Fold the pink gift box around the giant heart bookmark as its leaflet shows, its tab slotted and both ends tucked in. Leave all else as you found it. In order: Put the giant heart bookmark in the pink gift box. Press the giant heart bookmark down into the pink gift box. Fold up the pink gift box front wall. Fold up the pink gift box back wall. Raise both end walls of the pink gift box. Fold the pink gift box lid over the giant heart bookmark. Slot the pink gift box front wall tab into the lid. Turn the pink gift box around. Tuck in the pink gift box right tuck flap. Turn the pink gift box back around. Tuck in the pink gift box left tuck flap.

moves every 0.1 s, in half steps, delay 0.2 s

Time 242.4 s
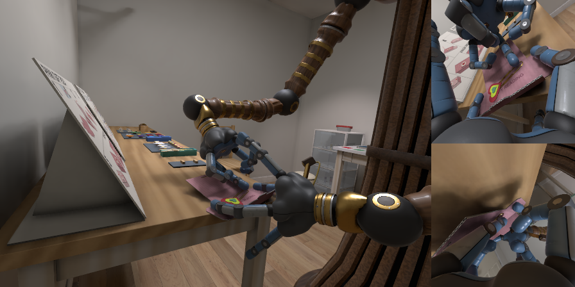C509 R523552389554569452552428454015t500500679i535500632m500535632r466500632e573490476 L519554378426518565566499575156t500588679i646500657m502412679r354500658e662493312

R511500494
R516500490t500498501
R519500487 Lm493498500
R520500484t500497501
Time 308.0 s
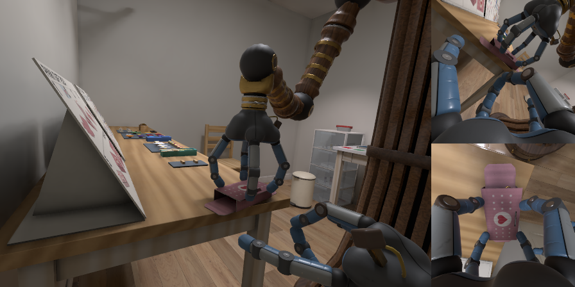C509 R522546377500600500496500400106t500433679i558502678m502559678r438498678e581494461 L541554342453506588498400505000t500510674i609500679m500493673r391500679e654485295

Rt500507499i488498498m498488498r514502498 Lt500492495i517500493m500511493r483500493
Rt500507499i488498498m498488498r515502498 Lt500478486m500530478
Rt500507499i487498498m498487498r516502497 Lt500474482i504500498m500535471r496500498
Rt500507499i486498497m498485497r517503497 Lt500482487i494500503m500526479r506500503
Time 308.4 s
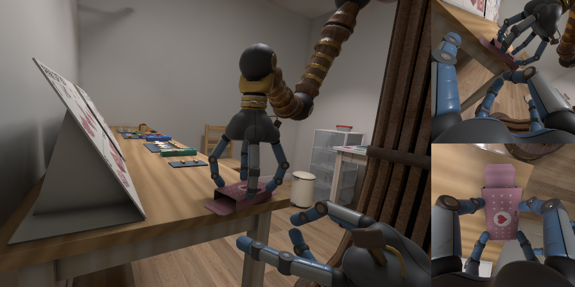C509 R522546377500600499496499400101t500437678i556502678m502557678r439497679e581494461 L541554342453505588498400505000t500508673i622500674m500494672r377500674e654485295

Rt500508499i485498497m498484497r518503496 Lt500488491i491500504m500518486r509500504
Ri483498496m498483496r519503496 Lt500494496i491500504m500511493r509500504
Rt500509499i482498496m498482496r521503496 Lt500500499i491500504m500502498r509500504
Rt500510498i481498495m498481495r522503495 Lt500506503i491500503m500494504r509500503
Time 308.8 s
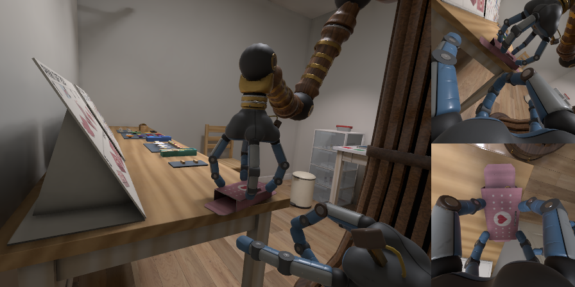C509 R522546377500600500496500400100t500437678i555502678m502557678r440497679e581494461 L541554342453506588498400505000t500508673i615500677m500494672r385500677e654485295

Rt500511498i480498495m498479495r522504494 Lt500508503i497500501m500490505r503500501
Rt500512498i478498495m497478495r523504494 Lt500506503i509500496r491500496
Ri477498494m497477494r524504494 Lt500494497i517500492m500508495r483500492
Lt500480488i515500493m500527481r485500493
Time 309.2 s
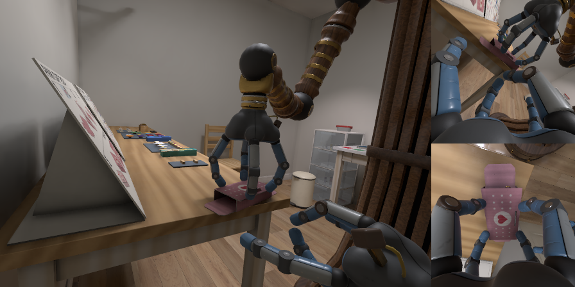C509 R522546377500600500496500400099t500438678i555502678m503557678r441496678e581494461 L541554342453506588498400505010t500516676i611500679m500486676r389500679e654485295

R501506504500506500500 Lt500479487m500529479
R500504506500524500500 Lt500496496i510500494m500508493r490500495
R500500506502544499500e500502496 Lt500515503i515500490m500485504r484500489
R498500507500558500500 Lt500525506i516500489m500472508r484500489
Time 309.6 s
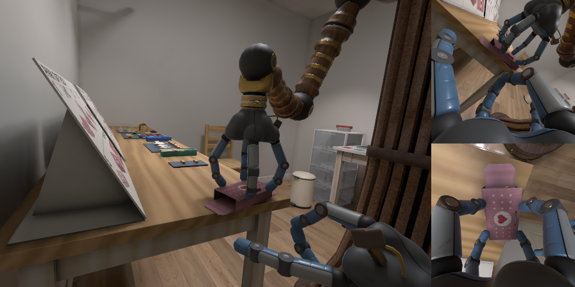C509 R522546377500600500488500401099t500438678i555502678m503557678r442495678e582494461 L541554342453506588498400505000t500508673i627500671m500494671r372500671e654485295

R495500508501568502500 Li512500491r487500490
R495500508500576500500 Lt500510503i508500494m500485505r493500494
R495502510500580500500 Lm500496501
R493502511500582500500 Lt500499500r499500499
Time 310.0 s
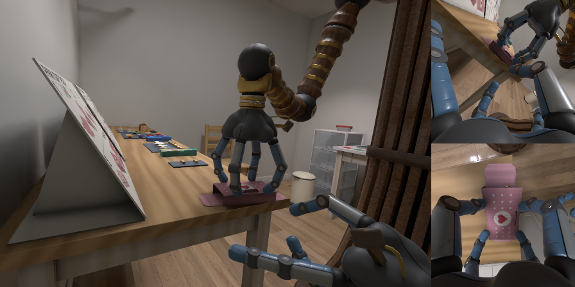C509 R521546378500600500443500418098t500438678i556502678m503556678r443493678e584495459 L541554342453506588498400505044t500532679i644500659m501469679r355500658e655485295

R495502510500584500500 Lm500501500r496500497
R494502513500582500500 Lt500498500
R496502512500580500500 Lr499500498
R495504510500574500500e501500497 Lm499501500
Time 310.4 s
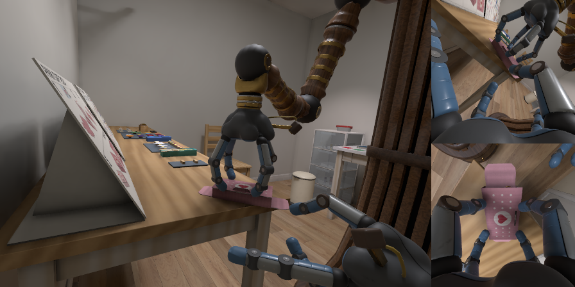C509 R519546380500600500406500467098t500438678i556502678m503556678r443493678e587496457 L541554342453506588498400505043t500531679i646500657m501469679r354500658e655485295

R495506510500568500500e500498500
R496508512500558500500 Lt500499500m500502500r499500500
R499508509500544500500 Lm500501500r500500501
R500508506500524500500 Lr500500501
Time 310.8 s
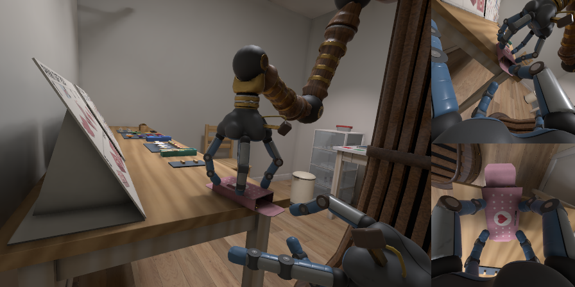C509 R518546382500600500402500518098t500438678i556502678m503556678r443494678e589496456 L541554342453505588498400505041t500530679i646500658m500470679r354500657e654485295

hold
hold
Lr499500499
hold
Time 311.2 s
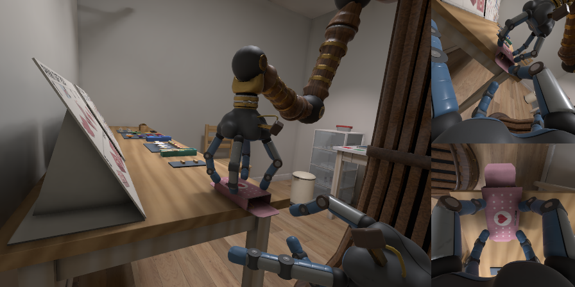C509 R518546382500600500404500528098t500438678i556502678m504556678r443493678e589496456 L541554342453506588498400505040t500529679i646500658m500470679r356500659e654485296

hold
L500500504
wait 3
L497500510500498500500t500496500m500504500
L494502519t500490500m500510500
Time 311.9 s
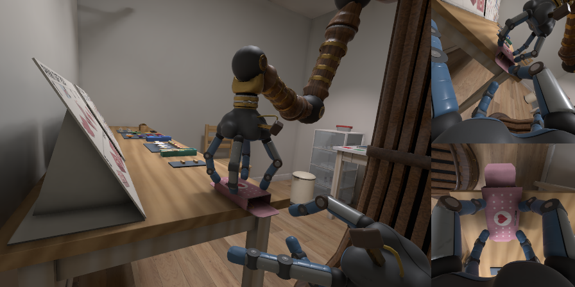C509 R518546382500600500404500528098t500438678i556502678m504556678r443493678e589496456 L541554343453505588498400505040t500529679i646500658m500470679r356500659e654485296

L493502522t500488500m500512500
L493502522500498500500t500489500m500513500
L491504522t500492496i498500501m500512494r500500499
L491504522t500498499i499500500m500503499r498500498
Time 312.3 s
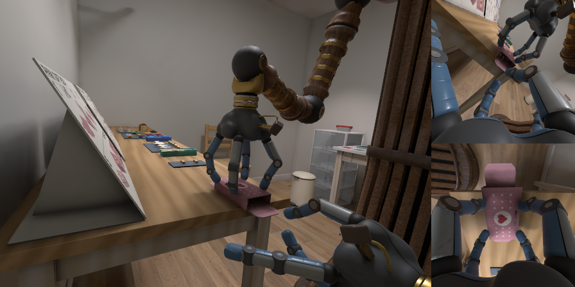C509 R518546382500600500404500528098t500438678i556502678m504556678r443493678e589496456 L539555346452505587497400505016t500517679i646500658m500482680r356500659e654486298

L492504520498498501500t500497499m500505498r498500498
L492504520t500487493i497500503m500518490r499500499
L493502522500498500500t500501501i502500499m500499501r497500497e494504507
L492502520500498500500t500498499i500500501m500503498r497500497e493502505
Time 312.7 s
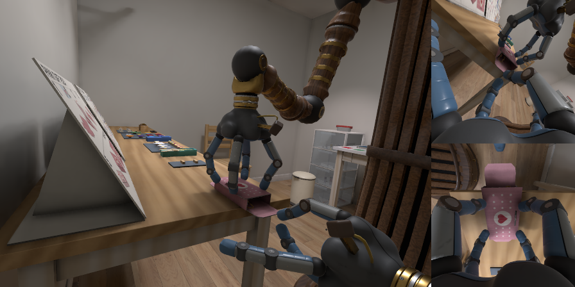C509 R518546382500600500404500528098t500438678i556502678m504556678r443493678e589496456 L537556350451506587498400505000t500509676i644500659m500492675r358500661e653488300

L495502515500498500500t500502502i492500506m500497502r503500502e495502504
Lt500501500i499500500m500500501r496500496
Lt500494496i499500500m500510494r497500497
L502498499t500502502i505500496m500496503r495500496
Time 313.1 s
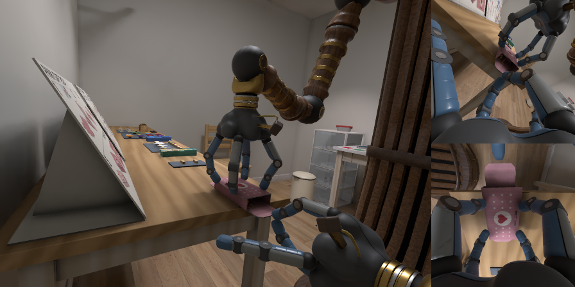C509 R518546382500600500404500528098t500438678i556502678m504556678r443493678e589496456 L536557353450505586498400505000t500511677i637500665m500491676r363500665e652488301

Lr495500496
hold
Lt500507501i505500496m500491501r495500496
Lt500507500i505500496r495500496
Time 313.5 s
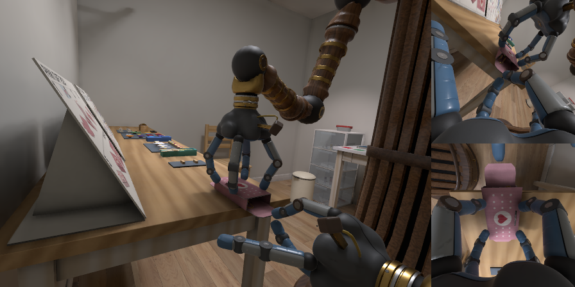C509 R518546382500600500404500528098t500438678i556502678m503556678r443493678e589496456 L536557353450505586498400505005t500513679i641500662m500488679r359500662e652488301

hold
hold
Lt500495500m500504500
hold
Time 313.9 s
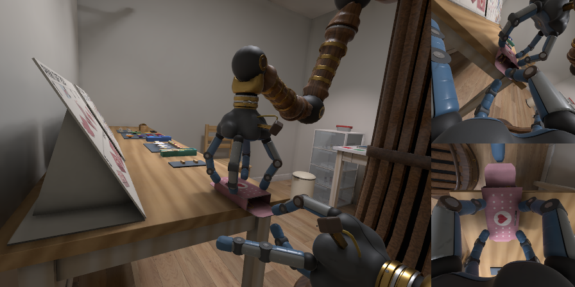C509 R518546382500600500404500528098t500438678i556502678m503556678r443493678e589496456 L536557353450505586498400505019t500519679i644500659m500481679r355500658e652488301

Lm500505500
Lt500493496i501500499m500510495r502500502
Lt500499500i502500498m500502500r500500499
Li503500497m500499501
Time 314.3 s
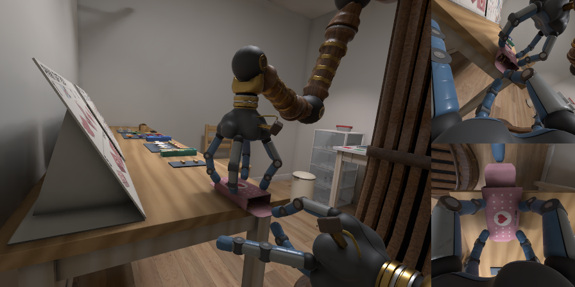C509 R518546382500600500404500528098t500438678i556502678m503556678r443493678e589496456 L536557353450505586498400505006t500513678i644500660m500487678r354500658e652488301

hold
Lr495500496
Lr495500496
L495498510
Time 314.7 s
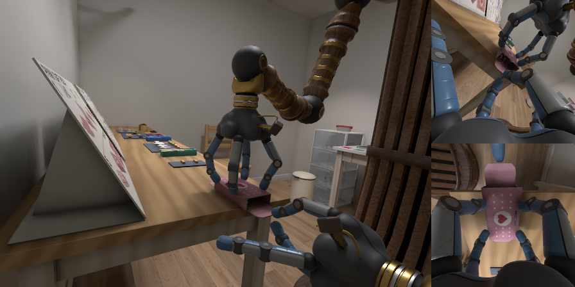C509 R518546382500600500404500528098t500438678i556502678m503556678r443493678e589496456 L536557353450505586498400505007t500514679i643500660m500487679r358500661e652488301

L489496523r498500498
L487486524501500502500
L494470513506500504500
L498460507508500504500
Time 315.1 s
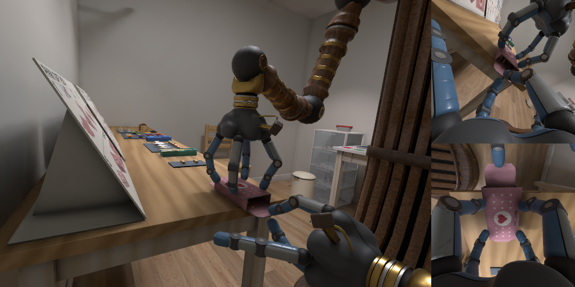C509 R518546382500600500404500528098t500438678i556502678m503556678r443493678e589496456 L534556356450505586498400504007t500514679i643500660m500487679r354500658e652489302

L498460511505500502500
L494470517503500503500
L489482521505500502500
L487494524505500502500m500502499e479502512
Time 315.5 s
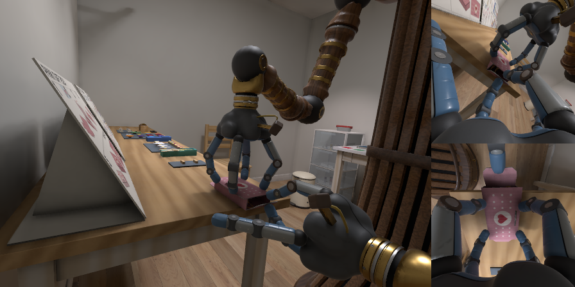C509 R518546382500600500404500528098t500438678i556502678m503556678r443493678e589496456 L533548358450500586500400500009t500514679i643500660m500485679r354500658e654489302

L491506521503500503500e477502513
L493508515495500498500e489498500
L496504512481500490500e513488472
L496500508473498484500m500497502e523476447
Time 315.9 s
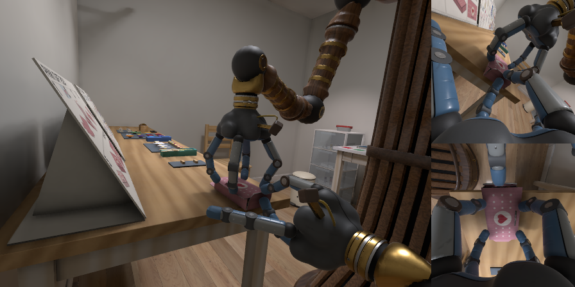C509 R518546382500600500404500528098t500438678i556502678m503556678r443493678e589496456 L531549362450499587501400499005t500514679i643500660m500489677r354500658e651489304

L498500507468498482500
L497500510467500480500m500496502
L496500512467500480500m500496502
L495498515467500480500
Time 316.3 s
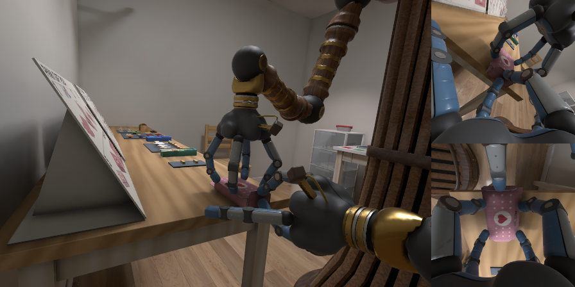C509 R518546382500600500404500528098t500438678i556502678m503556678r443493678e589496456 L530549363451524584488403521007t500514679i643500660m500488678r354500658e655482290

L494494517467500480500
L492494520470500483500m500501500e418414428
L494500517474502486500m500501499e417422449
R504508500500500500500 L496506512484502491500
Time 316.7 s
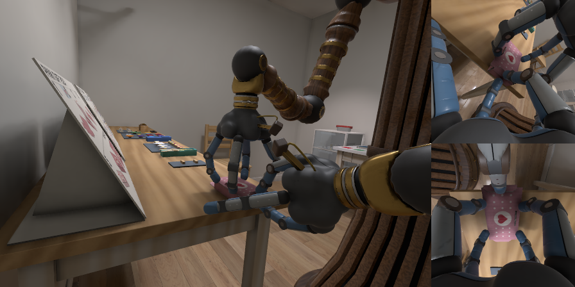C509 R518546382500600500404500528098t500439678i555503678m503556678r443493678e589496456 L529548364455549575475413542007t500511677i643500660m500485680r354500658e644465272

L499512509495502498500t500503502m500501499
L503516501504500500500t500504503
L507516495510500503500t500504503
L509516495514500508500
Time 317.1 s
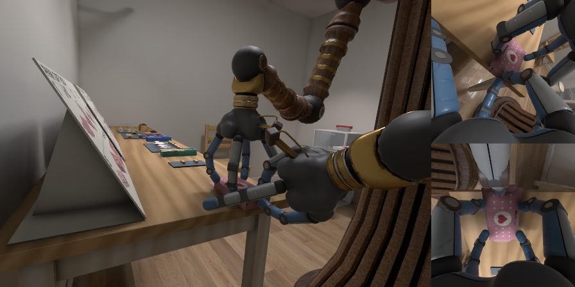C509 R518546382500600500404500528098t500439678i555503678m503556678r443493678e589496456 L530549363457553573474415546008t500513678i643500660m500486679r354500658e641461270

L507516495517500511500
L506516493517502511500t500497498
L506516493514502508500t500495497
L503516501508500505500t500495497
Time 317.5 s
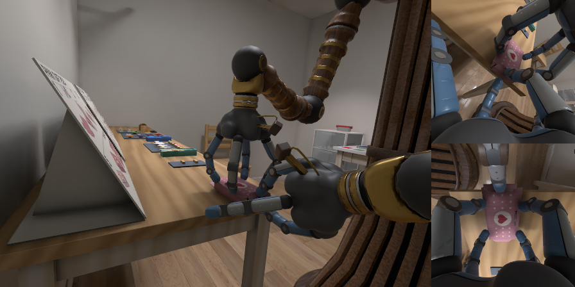C509 R518546382500600500404500528098t500439678i555503678m503556678r443493678e589496456 L531551362454540579480409535013t500518681i643500660m500486679r354500658e653475281

L498514511t500495498
L493510515503500501500
L494502513508500504500t500497499
L497496510515500507500
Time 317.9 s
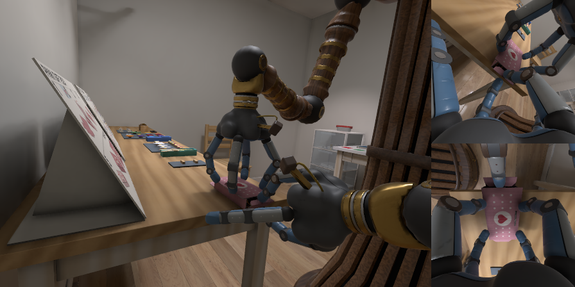C509 R518546382500600500404500528098t500439678i555503678m503556678r443493678e589496456 L530553362453535581483406531007t500513679i643500660m500486679r354500658e654479287

L497492510519500512500t500501500
L497488510517500513500
L499482509514500508500t500504502
L498476507508500505500t500505503m500504499
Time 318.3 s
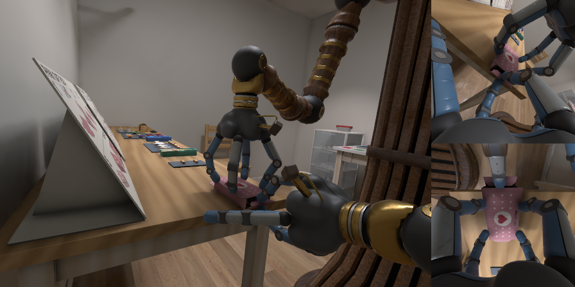C509 R518546382500600500404500528098t500439678i555503678m503556678r443493678e589496456 L530552363451522584489403520006t500509676i643500660m500483680r354500658e656485296

L499474509505500502500t500504502
L509476495m500511495e507494489
L524482468m500510495e518490480
L536494436506500504500m500504498e527494486
